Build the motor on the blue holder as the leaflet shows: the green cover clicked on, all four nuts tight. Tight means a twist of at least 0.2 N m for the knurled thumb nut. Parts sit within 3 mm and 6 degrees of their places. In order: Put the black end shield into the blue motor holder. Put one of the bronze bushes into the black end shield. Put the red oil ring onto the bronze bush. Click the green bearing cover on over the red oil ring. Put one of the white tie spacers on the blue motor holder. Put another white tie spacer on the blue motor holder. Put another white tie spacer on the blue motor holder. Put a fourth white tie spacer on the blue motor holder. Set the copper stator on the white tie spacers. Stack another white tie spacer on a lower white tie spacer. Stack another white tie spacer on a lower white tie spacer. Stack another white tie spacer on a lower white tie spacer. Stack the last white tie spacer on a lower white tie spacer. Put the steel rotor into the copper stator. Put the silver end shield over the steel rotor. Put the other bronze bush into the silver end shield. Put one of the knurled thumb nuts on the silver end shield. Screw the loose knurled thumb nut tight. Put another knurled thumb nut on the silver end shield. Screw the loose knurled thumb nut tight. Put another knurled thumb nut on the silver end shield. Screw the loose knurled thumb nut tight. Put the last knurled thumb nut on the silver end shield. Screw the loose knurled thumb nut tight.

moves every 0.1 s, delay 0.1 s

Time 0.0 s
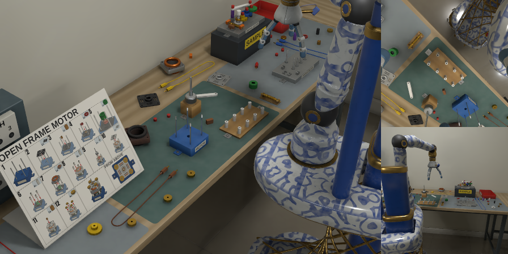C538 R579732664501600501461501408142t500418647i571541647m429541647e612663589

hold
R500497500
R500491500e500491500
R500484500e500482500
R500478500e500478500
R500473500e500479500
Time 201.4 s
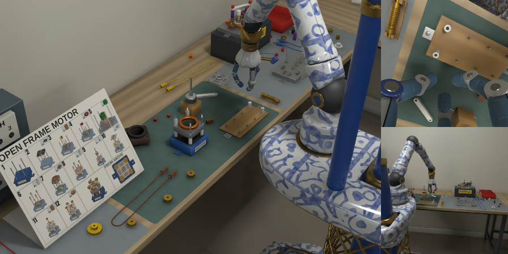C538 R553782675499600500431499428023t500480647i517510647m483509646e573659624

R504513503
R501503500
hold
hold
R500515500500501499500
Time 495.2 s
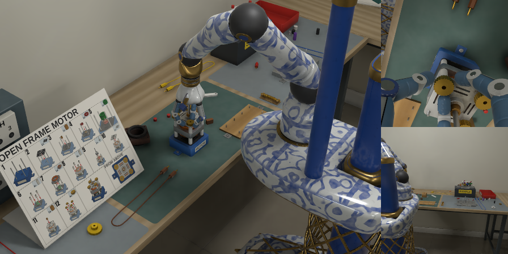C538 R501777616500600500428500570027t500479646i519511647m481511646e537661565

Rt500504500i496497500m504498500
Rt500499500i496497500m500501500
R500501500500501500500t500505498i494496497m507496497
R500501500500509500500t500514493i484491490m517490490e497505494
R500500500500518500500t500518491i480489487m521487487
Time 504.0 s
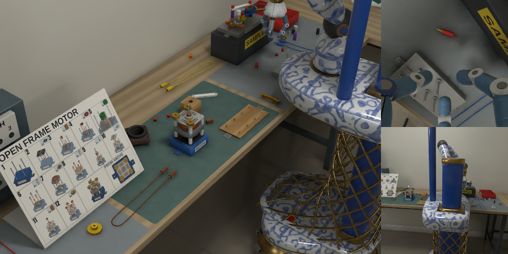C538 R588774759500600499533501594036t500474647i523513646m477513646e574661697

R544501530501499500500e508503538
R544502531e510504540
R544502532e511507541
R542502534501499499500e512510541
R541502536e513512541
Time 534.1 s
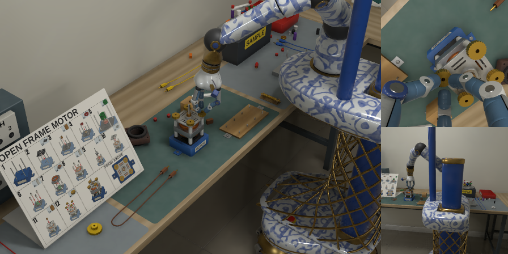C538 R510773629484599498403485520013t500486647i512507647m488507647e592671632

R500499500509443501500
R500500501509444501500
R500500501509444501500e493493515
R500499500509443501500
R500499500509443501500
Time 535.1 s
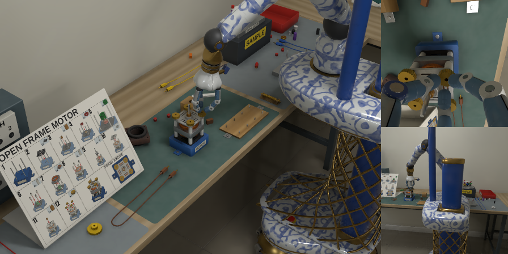C538 R510773628485599498541505409013t500486647i512507647m488507647e584663649

R500505501508451501500
R501507500501492501500
R501508500494535500500
R500506500492554499500
R499505500491557498500e506507481
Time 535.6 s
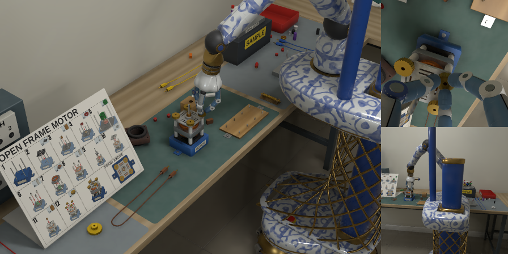C538 R510775629484599498555507417012t500486647i513506647m489507645e582663652

R499504500491559498500i499502500m498500502
R499504500491558498500i498502500m497500502
R499504500491559498500i498503500
R499504500491559498500i497503500m496501502e508509480
R499504500491559498500m495501502
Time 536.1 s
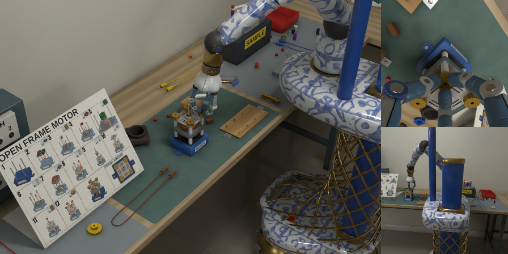C538 R510775629484599498443489419012t500486647i514506647m490507645e587667641

R499504500491558498500i497503500m495501503
R499504500491558498500m494501503
R499504500491558498500i497502500e507513481
R500504499491558498500i499500500m492501504
R500504499491559498500i501498500
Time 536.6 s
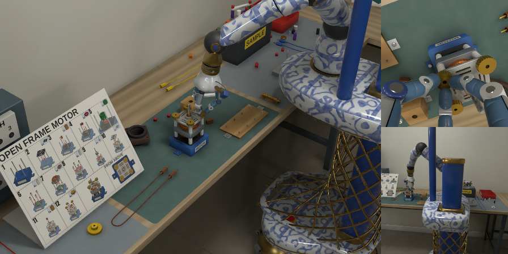C538 R510775629484599498402485515012t500485647i511509647m490508645e591672632

R500504499491559498500m492501504
R499502499491559498500m497500501e506514483
R499499499491557498500i501498500m503499499
R499495499492550499500i501498500m504499498
R499493500498511500500e504501497
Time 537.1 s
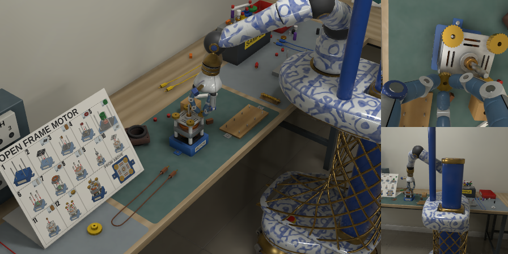C538 R510775629485599498464496593015t500485647i513507647m485508648e594677625

R500493500505467502500m503500498e500492506
R500496500508447502500e497487513
R500498501509443502500i500501500m501500500e495487515
R500499501509443502500
R500500500509443502500
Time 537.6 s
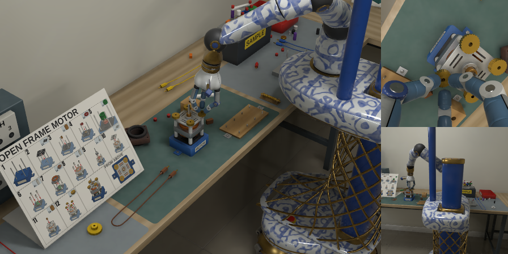C538 R510773629484599498406486532013t500486647i513507647m488507647e592671632

R500500500509443501500e493491514
R500499501509442501500
R500499500509443502500
R500500501509443502500e494493514
R500500501509443501500
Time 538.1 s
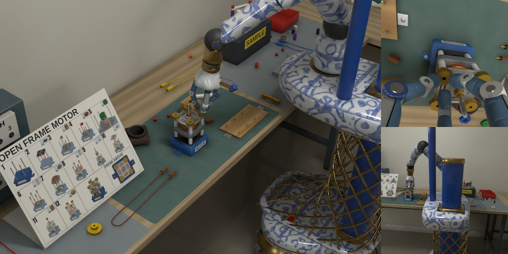C538 R510773629484599498431487429013t500486647i513508647m488507647e588666640

R500499500509444501500
R500499501509443502500
R500500500509443502500e493495514
R500500500509444501500
R500500500509443501500
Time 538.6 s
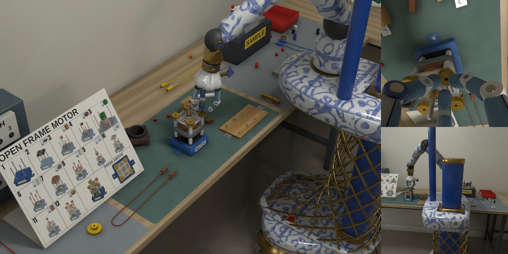C538 R510773628484599498531503405013t500486647i513508647m488507647e584663649

R500502501509443501500e492498513
R500505501508451501500
R500508500501492500500
R500508500494535499500
R501506500492554499500e506506483
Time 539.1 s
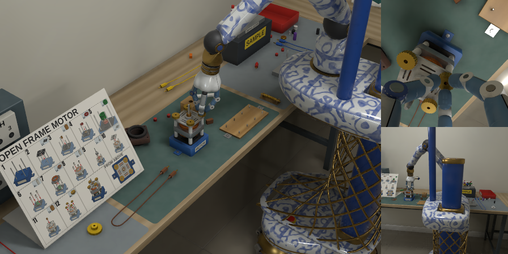C538 R510775628485599498563508423012t500486647i513507646m489508646e581663651

R500505500492558499500e508507480
R499505500491558498500i499501500m497499501e507507481
R499504501491558498500e506508482
R499504501491559498500m495499502e507508482
R499504500491559498500e507509482
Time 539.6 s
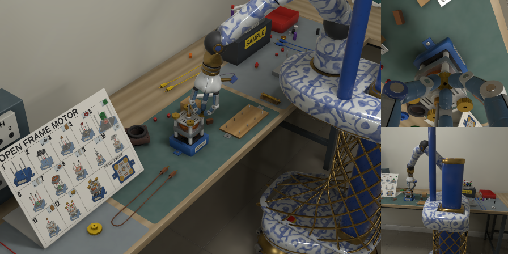C538 R510775628484599498462492408012t500486646i513507646m490508645e586666642

R499503500491559498500
R499504500491559498500i498501501m494499503
R499504500491558498500
R499503500491558498500m500501500e507512482
R499503500491558498500t500499501m502501499
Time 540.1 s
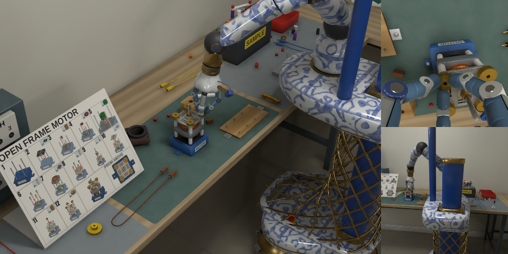C538 R510775629485599498401485492014t500486646i513507647m485507648e590671634

R499503500491559499500i498501500
R499503500492559499500m502500499e507514482
R499503500491559498500m502500499
R499500500491559498500i498502499m502500499e507514484
R499496500492555498500m503499499
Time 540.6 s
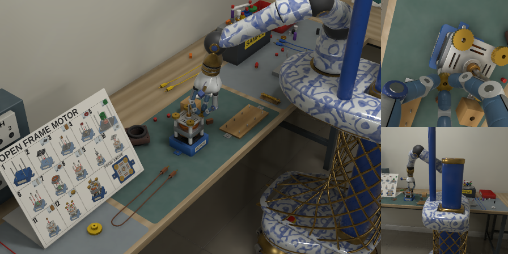C538 R510775629485599498449494586014t500484647i512507647m487508647e593677626

R499496499495534500500
Ri501499500
R500499500499502500500t500501499
hold
R500499500501496500500
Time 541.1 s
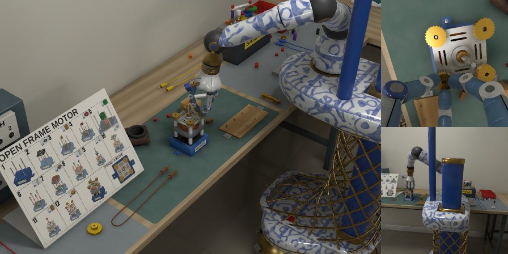C538 R510774629485599498477499597013t500486647i512507646m488508647e594678624

R500497500504476501500m501498500
R500495500507455502500m500499500e498489510
R501496501509445502500m499500500e497489512
R501499501509443501500e495488514
R500500501509444501500
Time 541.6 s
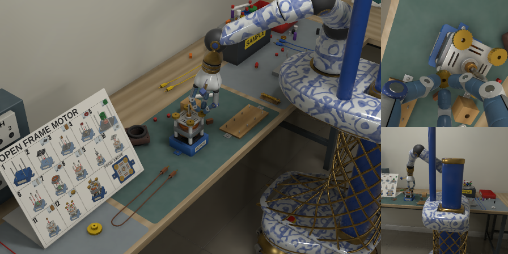C538 R510773629484599498415487551012t500486646i512507646m488507646e593673629

R499499500509443502500
R500499500509443502500e494490514
R500500501509444501500
R500500501509443501500
R500499500509443501500e493492515
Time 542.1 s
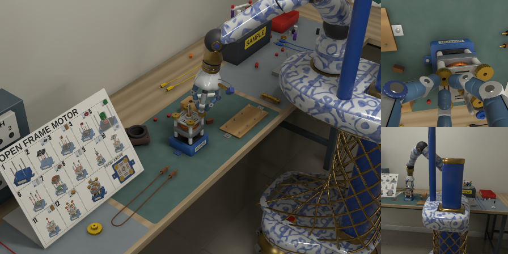C538 R510773629484599498417486447012t500486646i512507646m488507646e589667638

R500499500509443501500
R500500500509444501500
R500500501508443501500e494495515
R500500501508443501500
R500499501509443502500
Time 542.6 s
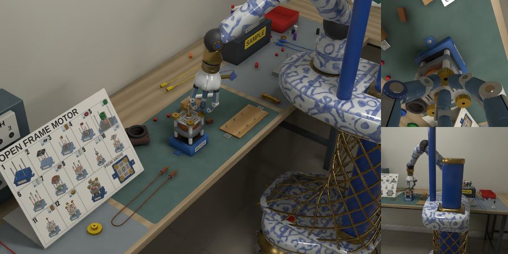C538 R510773628485599498509499400012t500486646i512507646m488507646e585664646

R500500501509443502500
R500502500509443501500e492497513
R500505500508452501500
R500508500502491500500
R500508500494534499500
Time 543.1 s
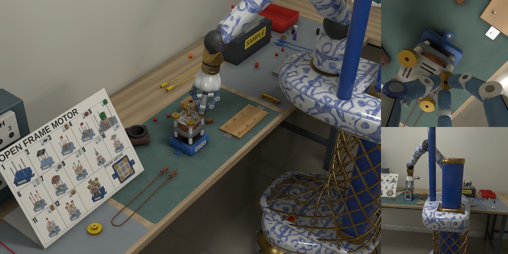C538 R510775628485599498576511436012t500486646i513507647m488507646e581663652

R501506500491554499500m499500501e506506484
R500505500491558499500e508507480
R499504500491559498500i499502500e507507481
R499504500491558498500m497501502e506508482
R499504500492558498500i498503500m496501502
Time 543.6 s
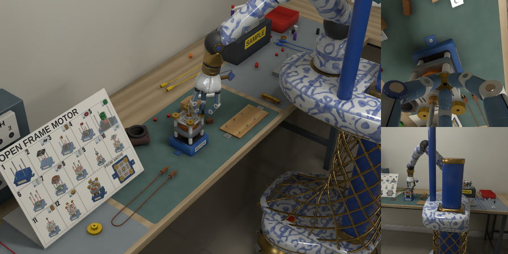C538 R510775628484599497493496400011t500486646i514506646m490507645e585665645

R499503500492558498500m495501503
R499503500491559498500
R499504500491559498500e507511481
R499504500491558498500t500500501i498502501m494501504e508512480
R499504500491558498500i498502500m493501504e507512482
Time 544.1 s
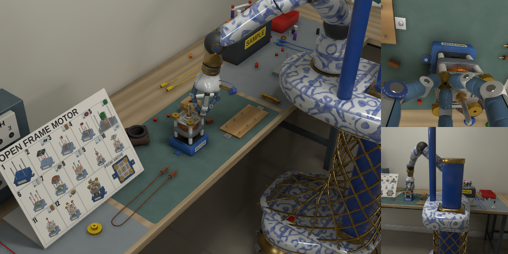C538 R510775629484599498406485471011t500485647i512508647m491507645e589670635

R500504500491559498500i499500500m492501504e506513483
R500505499491559498500i501499500m490501505e506513484
R500505499491559498500i501498500m489500505e506514484
R500505499491558498500t500501499m488500505e506515484
R500506499491558498500e505515485
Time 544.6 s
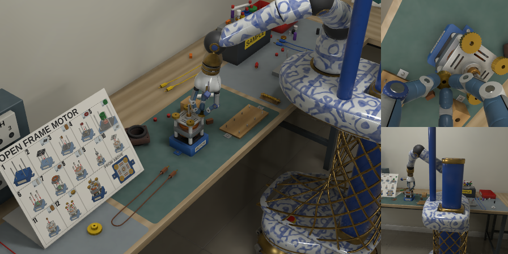C538 R510775629485599499431490572011t500485647i512507647m491507645e593676626

R500506498491555499500m487501505e504514487
R500506498494535499500m486501506e503510492
R500506498497513500500m485502506
hold
Rm484503506
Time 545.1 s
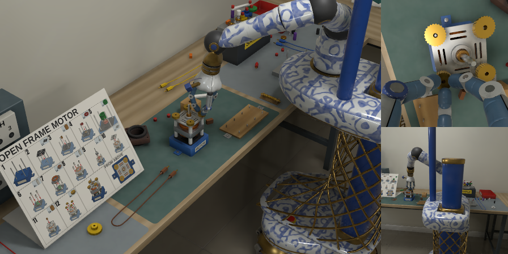C538 R510775629484599498477498597010t500486646i512507647m491506645e594680623

R500505498m483503507
R500502498
R500499498500497500500m482504507
R501497498503477501500m482504506
R501496500507455501500
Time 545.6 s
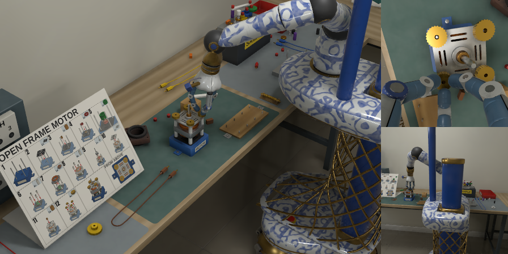C538 R510774628484599498462496593018t500486646i512507647m479508650e594678625

R500496501509445502500m502501499e496487512
R499497500509443502500m511498496e496488512
R500499500509443501500m512498496
R500500501508444501500m508498497
R500499501508443502500e494490514
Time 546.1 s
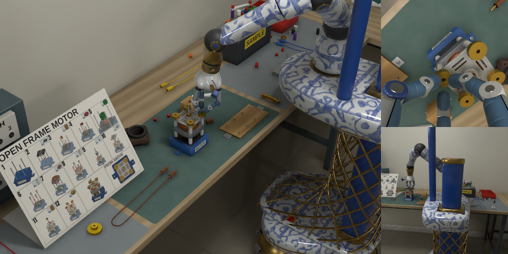C538 R510773629485599498402485510014t500486646i513507647m485508648e591671633

R500499500509443502500
R500500500509444501500
R500500500509443501500
R500499501509443502500
R500499500509443502500e494494514
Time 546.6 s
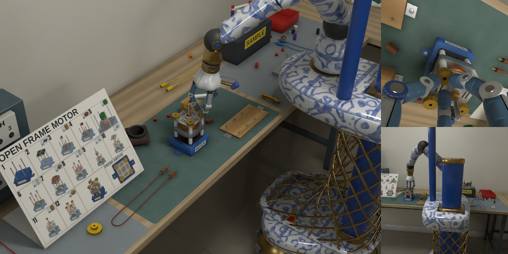C538 R510773629484599498438489422013t500486646i513507647m487507647e588667639

R500500500509443501500
R500500501509443501500
R500499501509443501500e493495514
R500500501509443501500
R500503500509443501500
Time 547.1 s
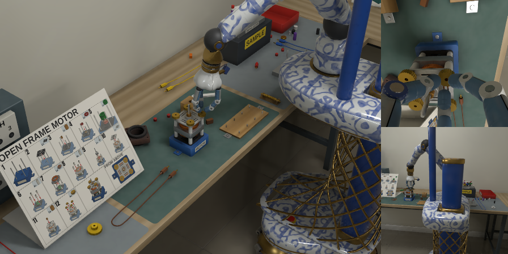C538 R510773629485599498550506414013t500486646i513507647m487507647e584663649

R500506501508451501500
R500507500501492501500e498502499
R500507499494535500500e503505487
R500506500491554499500e505506483
R500505500491558498500e506507483
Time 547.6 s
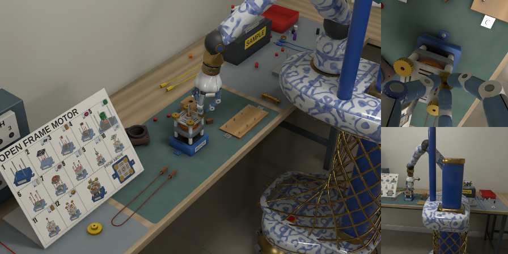C538 R510775628484599498546505411011t500486646i513505646m489507646e583664648

R499505500491559498500i499503500e506508482
R499504500491559498500m497500501e506508482
R499504500491558498500i499504501e506508482
R499504500491559499500e507509482
R499503500492559499500t500499500i499504501m496500502e507510482
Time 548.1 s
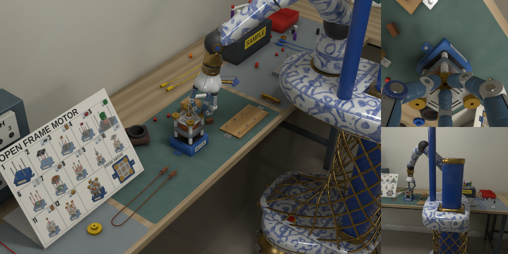C538 R510775628484599498443489419012t500486646i513507646m490508645e587667639

R499503500491558498500i499503501m495499503
R499504500491559498500m494499503e506512483
R500504500491559498500i499500500e507513482
R500504500491559498500i500498499m492499503e506513483
R500504500491558498500t500500501m491499504e505514484
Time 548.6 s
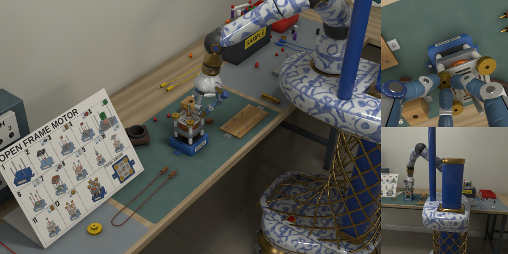C538 R510775629484599499401484504012t500485646i512510647m491508645e590672632

R500505499490559498500t500501501i501498500e506514484
R500505499490559498500m490499504e506515484
R500505499491558498500m489499504e505515485
R500505498492554498500m488499505e505514487
R500505498494534499500t500502499m488500505e503510491
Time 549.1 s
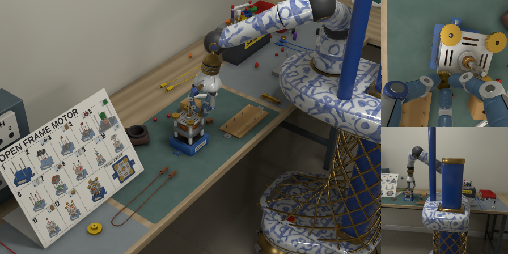C538 R510775629485599499458495590012t500485648i513507647m491507645e594678625

R500505498497513500500m487500506e501505496
Rt500501499e500502498
Rm486500506
Rt500499500m485501506
R500503498
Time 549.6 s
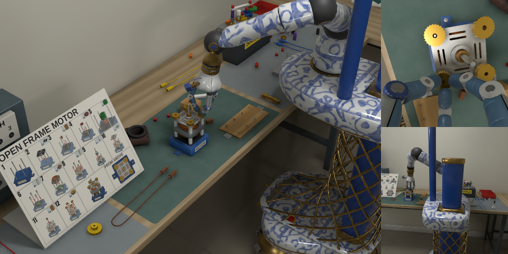C538 R510775629485599498477498597011t500486647i513507647m490506645e594680623

R500499498500496500500m484501506
R501497498503476501500
R501496499507455502500m490501503
R500495500508446502500m507501498e497486513
R500497500509444502500m511500496e496488513
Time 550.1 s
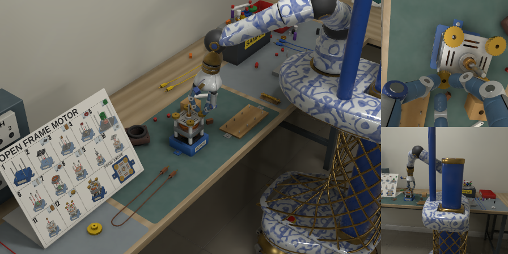C538 R510773629484599498428490568019t500485647i513507647m478508650e594675627

R500499500509443502500
R500499501509443501500e493489515
R500499501509443501500m502500499
R500500500509443501500
R500500500508443502500e494491514
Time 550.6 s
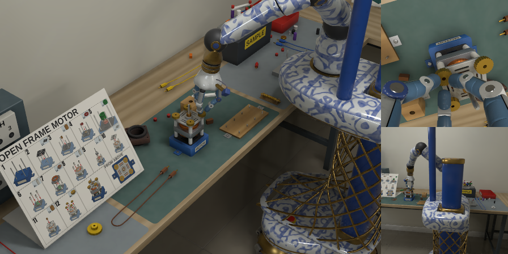C538 R510773629485599499407485466013t500485647i513507647m487507647e590669635

R500500500508443502500
R500500500509443501500
R500499501509444501500
R500499501509443502500e494494514
R500500501509443502500
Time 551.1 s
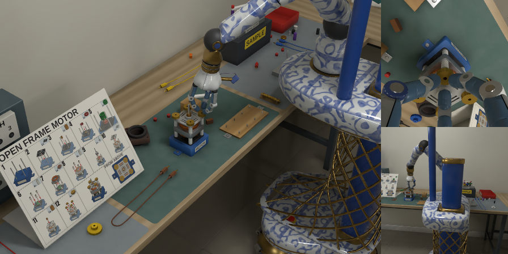C538 R510773629485599498477494403013t500485647i513507647m487508647e587665642

R500500500509443501500
R500500501509444501500
R500502501509444502500e493498512
R500505500508451501500
R501508500501492500500
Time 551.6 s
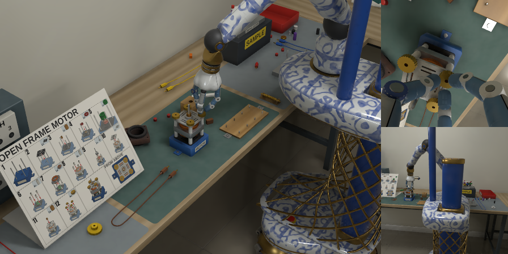C538 R510774629484599498574511434013t500485647i513507647m487508647e583663650

R500508500494535499500
R501505500492554499500e506506483
R500505500491558499500e507507480
R499503500491559498500i499502500m500498500e507507482
R499503500491559498500i498504500m499497500
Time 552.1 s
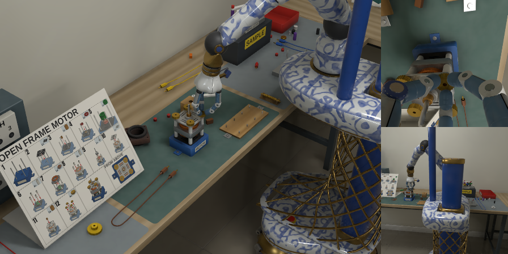C538 R510776629485599498504499400014t500485647i514505647m488510647e585666644

R499502500491559499500
R499502500491558499500i497505500m499496500e508509482
R499502500491559498500i496505500
R499502499491559498500i495505500
R499502500491559498500i496504500e507511482
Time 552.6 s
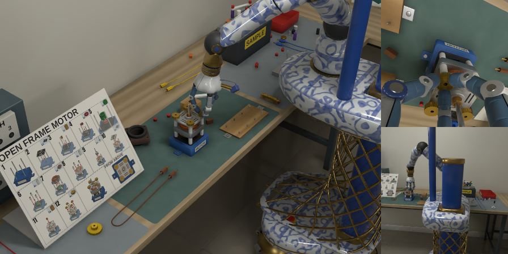C538 R510776628485599498414486451015t500484647i514508647m487508647e589670636

R499503500491558499500t500502499i496503500m500497500
R499502499491558499500
R499502500491558498500i497501500e506514483
R499503500491558498500t500503499
R500502499491559499500i499499500
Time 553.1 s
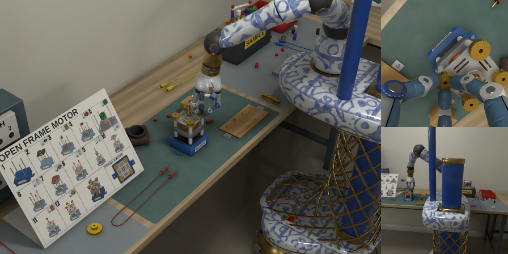C538 R510776629485599498417488555014t500484647i512509647m487507647e592676627

R499502500491559498500e506515485
R499503500492555498500
R500503499495535499500i499500499
Rm500495499
R499503499i499500499m500495499
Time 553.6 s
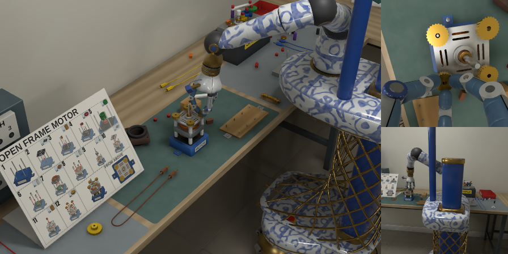C538 R510776629485599498476498597013t500486646i513508647m487508647e594680623

hold
R499501499t500498500i501501500m498498499
R499497499t500491500i507504500m492502499
R499493499500498501500t500489500i509505500m491503499
R500492500502481501500i507503500m493504500
R500494501505464501500t500497500i503501500m498504500e498491508
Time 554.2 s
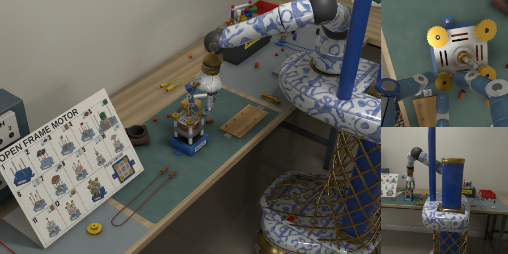C538 R510774628484599498471497596029t500477646i519512646m480509646e595680623

R499497501507456501500
R500499500508454502500t500501500m501501500
R500499499507454502500i503498501m501500501
R500500500507454501500e495492510
R500500500507454501500
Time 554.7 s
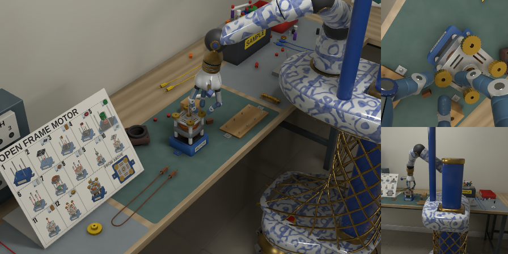C538 R510773629484599498407486533031t500476646i520512647m479512647e593673629

R500500499507454501500
R499499501507454498500
R498499501507454495500e486499511
R498500500505453491500
R498501500504456489500
